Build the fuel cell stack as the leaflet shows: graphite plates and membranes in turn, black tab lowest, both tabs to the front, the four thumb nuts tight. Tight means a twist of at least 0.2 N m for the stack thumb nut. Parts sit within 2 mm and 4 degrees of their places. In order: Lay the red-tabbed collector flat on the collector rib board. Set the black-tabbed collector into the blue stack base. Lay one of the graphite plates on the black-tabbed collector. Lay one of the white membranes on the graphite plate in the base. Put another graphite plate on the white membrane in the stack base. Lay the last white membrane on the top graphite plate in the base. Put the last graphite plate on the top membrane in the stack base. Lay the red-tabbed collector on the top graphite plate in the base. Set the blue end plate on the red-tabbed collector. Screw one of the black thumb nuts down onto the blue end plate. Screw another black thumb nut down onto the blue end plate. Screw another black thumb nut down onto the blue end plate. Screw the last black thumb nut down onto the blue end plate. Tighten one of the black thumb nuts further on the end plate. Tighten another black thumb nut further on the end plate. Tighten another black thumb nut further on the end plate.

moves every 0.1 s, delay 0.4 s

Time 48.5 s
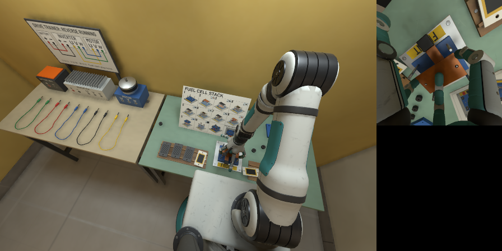C559 R566723335497600495524505597145t500381627i557484648m569595629r503496636l445485648e564560317

R501514499
R501512498
R501510498r500498500
R501506499r501497500
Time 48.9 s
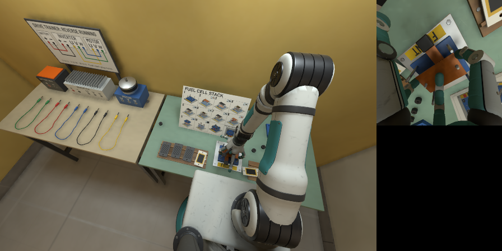C559 R566726335497600495524505597144t500381627i557484648m569595629r503497636l445485648e565562319

Rr502496499
hold
Rr501499499
Rr495507507
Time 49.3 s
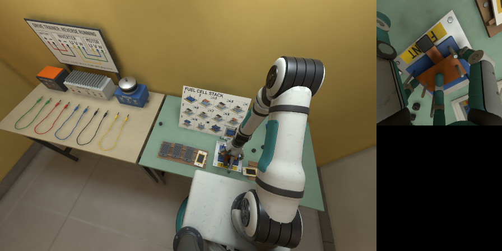C559 R566731335498600495524505597144t500381627i557484648m569595629r502497637l445485647e565567322

Rr494508507
Rr494510508
Rr494510508
Rr494511508
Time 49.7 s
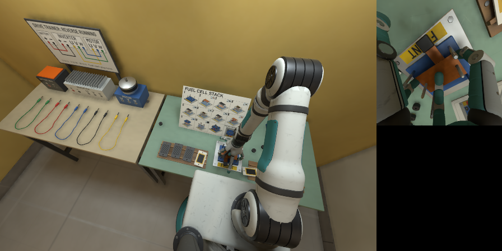C559 R566731335498600495524505597146t500381627i557484648m569595629r504494636l446485647e565568323

Ri494501500r495508505l504500500
Ri494501500r497504503l501500501
Rr496504502l500500501
Rr496503502l499500501
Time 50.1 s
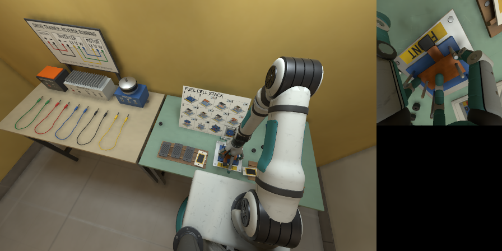C559 R566731335498600495524505597144t500381627i552484647m569595629r498503644l450485647e565568323

Ri495500499r497502501l498500500
Rr498500501
Rr499499501l497500501
hold
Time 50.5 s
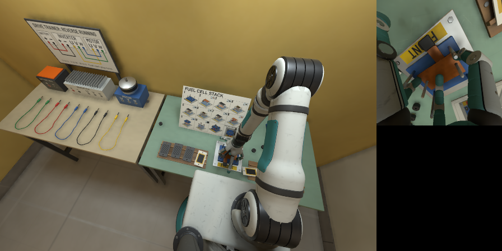C559 R566731335498600495524505597145t500381627i552484648m569595629r497505645l450485647e565568323

Ri512496500r505494495l488496500
Ri513496500r506494494l487495500
Ri513496500l487495500
Ri511497499l487495499
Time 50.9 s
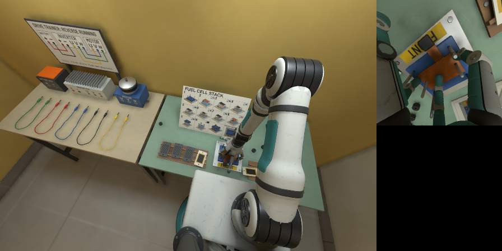C559 R566731335498600495524505597145t500381627i552484647m569595629r496504645l448485648e565568323

Ri506498500l487495498
Ri503499500l494498499
Rl500500499
Ri499500499l503501500
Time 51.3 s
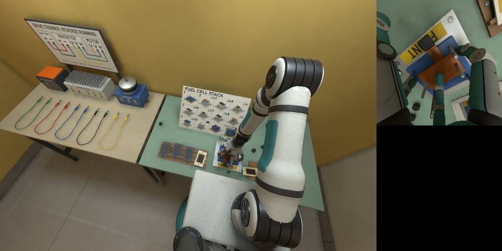C559 R566731335498600495524505597143t500381627i564480648m569595629r502498639l437480648e565568323

hold
hold
R500495499
R499488499500498500500l501500500
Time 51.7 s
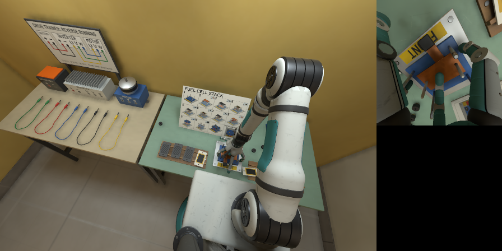C559 R566731335497600495524505597144t500381627i569478647m569595629r502498639l430478646e565568323

R495476499500491500500
R489464499501484500500
R479458499501478500500
R469460499501475500500
R459471500501474500500
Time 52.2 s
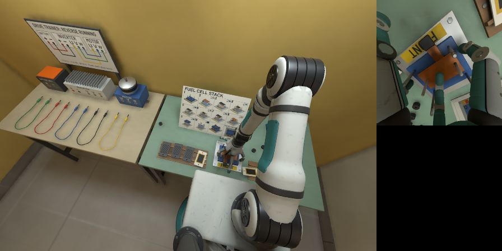C559 R566730335497600495523505597144t500381627i568478647m569595629r502498639l431478646e565566321

R452484501501473500500
R449493501500473500500
R449498501500473500500
R449500500501473501500
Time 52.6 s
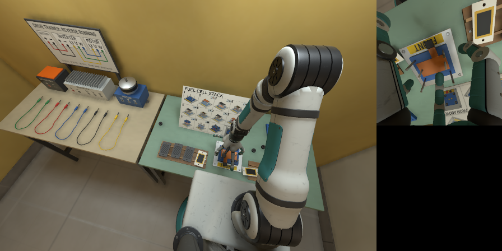C559 R557713335499600496493504600144t500381627i568478647m569595629r502498639l432478646e556552311

R448501500501474502500
R449505500501474501500
R451511500501473501500
R456519500501473502500
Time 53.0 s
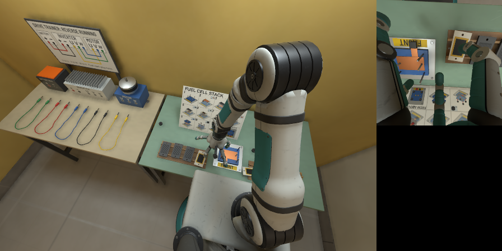C559 R536709336502600497454503589144t500381627i568478647m569595629r502498639l432478646e541549307

R464525500500474502500
R476527500500477501500
R485523499501481501500
R493515499501489501500
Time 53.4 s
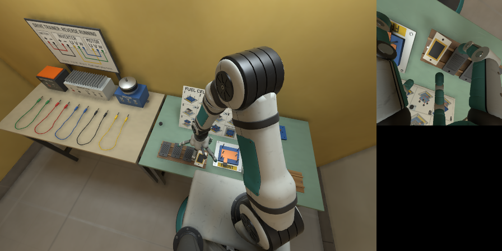C559 R513711336502600499423502564144t500381627i568478647m569595629r502498639l432478646e527553306

R498507499500496501500
R501502499500499501500
hold
hold
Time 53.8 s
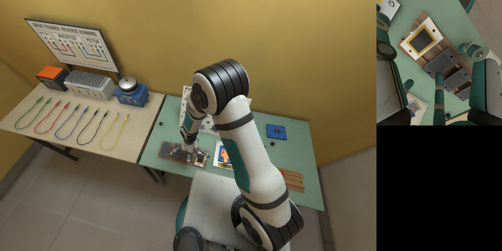C559 R502722337501600500406501533144t500381627i568478647m569595629r502498639l432478646e517562310

hold
hold
R500505500
R499512501
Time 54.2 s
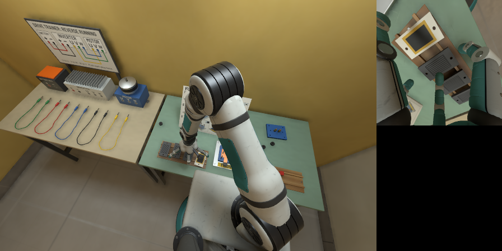C559 R501725337500600500404500529144t500381627i568478647m569595629r502498639l432478646e516564311

R499515501
R499515500
R500513499
R501510499
R501505499
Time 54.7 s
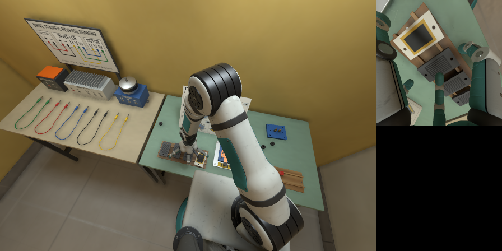C559 R501727337500600500404500530144t500381627i568478647m569595629r502498639l432478646e515567313

R501501499
Rr501499499
Rr502498498
Ri490503501r503497497l510503501
